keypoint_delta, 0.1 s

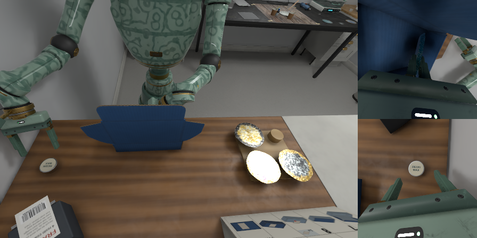R -427 522 251, 17 85 -49, -94 -1 -33, 84. L -97 516 368, -68 73 -12, -72 -69 -12, 8. Base. Camera 1395, 7 79 61, 100 -8 0

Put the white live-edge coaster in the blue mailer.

R500500500 L513516502509509501504502500
